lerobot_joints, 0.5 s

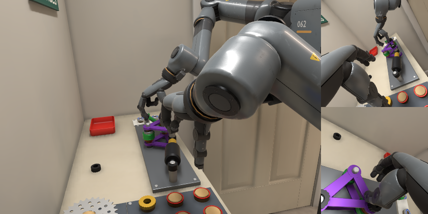R joints 92 77 -115 129 38 -58 108, 546 -202 107, 0 0 -100, 97 -26 0, 35, tips 20 25 123, 26 76 125, 6 76 125, -13 40 67. L joints 17 38 2 118 88 -85 -37, 517 168 189, 8 -33 -94, -25 91 -34, 96, tips 17 13 122, 29 -106 123, 6 -107 125, -13 -40 67. Torso joints 658. Base. Camera 603 582 395, -10 -95 -31, -99 12 -5
{"right_j1.pos": 91.9, "right_j2.pos": 77.3, "right_j3.pos": -115.3, "right_j4.pos": 128.9, "right_j5.pos": 37.8, "right_j6.pos": -58.5, "right_j7.pos": 108.0, "right_grip.pos": 36, "right_thumb_x.pos": 20.2, "right_thumb_y.pos": 24.7, "right_thumb_z.pos": 122.7, "right_index_x.pos": 26.2, "right_index_y.pos": 76.0, "right_index_z.pos": 124.5, "right_middle_x.pos": 5.6, "right_middle_y.pos": 76.4, "right_middle_z.pos": 124.5, "right_ring_x.pos": -13.1, "right_ring_y.pos": 40.2, "right_ring_z.pos": 66.8, "left_j1.pos": 17.3, "left_j2.pos": 37.8, "left_j3.pos": 1.9, "left_j4.pos": 117.7, "left_j5.pos": 88.3, "left_j6.pos": -85.1, "left_j7.pos": -36.9, "left_grip.pos": 100, "left_thumb_x.pos": 16.9, "left_thumb_y.pos": 13.0, "left_thumb_z.pos": 121.9, "left_index_x.pos": 29.1, "left_index_y.pos": -106.0, "left_index_z.pos": 123.5, "left_middle_x.pos": 5.6, "left_middle_y.pos": -106.9, "left_middle_z.pos": 124.6, "left_ring_x.pos": -13.1, "left_ring_y.pos": -40.0, "left_ring_z.pos": 66.9, "t1.pos": 657.6, "forward.pos": 0.0, "left.pos": 0.0, "turn_left.pos": 0.0}

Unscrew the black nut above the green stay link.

{"right_j1.pos": 90.8, "right_j2.pos": 82.4, "right_j3.pos": -116.1, "right_j4.pos": 134.8, "right_j5.pos": 34.4, "right_j6.pos": -60.1, "right_j7.pos": 108.6, "right_grip.pos": 46, "right_thumb_x.pos": 16.0, "right_thumb_y.pos": 15.1, "right_thumb_z.pos": 123.7, "right_index_x.pos": 26.0, "right_index_y.pos": 76.6, "right_index_z.pos": 124.5, "right_middle_x.pos": 5.6, "right_middle_y.pos": 76.7, "right_middle_z.pos": 125.1, "right_ring_x.pos": -13.1, "right_ring_y.pos": 40.2, "right_ring_z.pos": 66.9, "left_j1.pos": 17.4, "left_j2.pos": 37.7, "left_j3.pos": 1.6, "left_j4.pos": 117.6, "left_j5.pos": 88.1, "left_j6.pos": -84.9, "left_j7.pos": -36.9, "left_grip.pos": 100, "left_thumb_x.pos": 16.9, "left_thumb_y.pos": 12.7, "left_thumb_z.pos": 121.9, "left_index_x.pos": 29.1, "left_index_y.pos": -106.0, "left_index_z.pos": 123.5, "left_middle_x.pos": 5.6, "left_middle_y.pos": -106.9, "left_middle_z.pos": 124.6, "left_ring_x.pos": -12.9, "left_ring_y.pos": -39.7, "left_ring_z.pos": 67.0, "t1.pos": 657.6, "forward.pos": -0.2, "left.pos": 0.0, "turn_left.pos": -0.1}
